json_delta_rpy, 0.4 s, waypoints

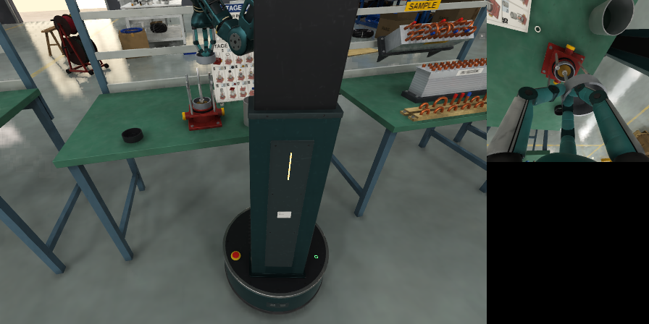R 352 303 1071, -16 -1 -99, -98 -9 16, 0, tips 0 -13 150, 5 3 152, -5 3 152. Base. Camera -720 102 1328, 79 5 -62, 3 -100 -3

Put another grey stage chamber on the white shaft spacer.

{"arm": {"position": {"x": -11.8, "y": 44.8, "z": -10.9}, "rotation": {"roll": 0.1, "pitch": 2.1, "yaw": 8.1}, "grip": 0.09, "thumb": {"thumb_x": 0.0, "thumb_y": 13.6, "thumb_z": -7.8}, "index": {"index_x": -23.9, "index_y": -13.9, "index_z": -19.0}, "middle": {"middle_x": 24.9, "middle_y": -13.9, "middle_z": -19.0}}}
